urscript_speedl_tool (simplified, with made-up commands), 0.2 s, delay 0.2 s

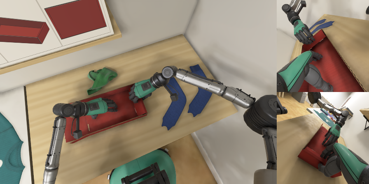R 8 629 216, -15 99 -5, -93 -16 -33, 22, tips 15 30 122, 21 65 124, 4 69 124, -12 70 122, -28 72 109. L -172 661 151, 2 100 3, -93 3 -38, 96, tips 15 10 123, 21 -106 124, 4 -106 125, -13 -107 122, -28 -103 103. Base. Camera 676, 0 93 38, 100 0 0

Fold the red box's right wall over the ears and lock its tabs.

right: speedl(in_tool([0.000, -0.014, 0.019, 0.25, -0.01, 0.02]), a=5)
right: rq_move(255)
right: set_thumb([0.000, 0.000, 0.000])
right: set_index([0.000, 0.000, 0.000])
right: set_middle([0.000, 0.000, 0.000])
right: set_ring([0.000, -0.010, 0.000])
right: set_little([0.000, -0.014, 0.000])
left: speedl(in_tool([0.000, 0.000, 0.000, 0.00, 0.00, 0.00]), a=5)
left: rq_move(0)
left: set_thumb([0.000, 0.000, 0.000])
left: set_index([0.000, 0.000, 0.000])
left: set_middle([0.000, 0.000, 0.000])
left: set_ring([0.000, 0.000, 0.000])
left: set_little([0.000, 0.000, 0.000])
set_base([0.000, 0.000, 0.00])
